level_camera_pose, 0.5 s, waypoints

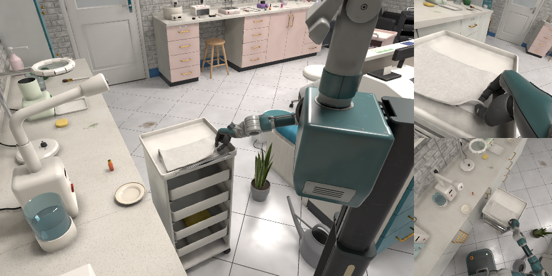R 41 778 1048, -42 90 -13, -51 -11 85, 0, tips 17 37 123, 17 53 124, 7 45 63, -10 43 56, -22 42 51. Camera 1610, -1 57 82, 100 1 0
R510695512458590487449489585000t500500500i500500500m500500500r500500500l500500500

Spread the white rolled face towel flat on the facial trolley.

R510690513458590487449488585000t499506498i501494498l501500500
